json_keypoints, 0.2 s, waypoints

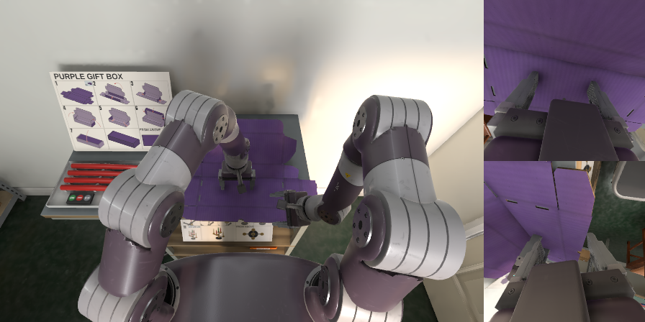R 327 -112 46, 33 51 -80, -90 -7 -42, 80. L 433 17 15, 0 0 -100, 0 -100 0, 92. Base. Head 0 55. Camera 12 0 769, 57 0 -82, 0 -100 0
{"right": {"points": [287.0, -172.6, 141.3, 372.3, -108.3, 67.1, 281.5, -115.3, 24.7]}, "left": {"points": [432.8, 16.5, 134.9, 432.8, -39.4, 14.8, 433.3, 72.9, 15.0]}, "base": [0.0, 0.0, 0.000], "head": [0.001, 0.960]}

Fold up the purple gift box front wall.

{"right": {"points": [280.6, -166.8, 137.0, 369.0, -106.6, 63.0, 277.5, -107.3, 21.4]}, "left": {"points": [432.1, 15.5, 129.0, 431.9, -39.2, 8.2, 432.4, 73.9, 9.8]}, "head": [0.001, 0.962]}
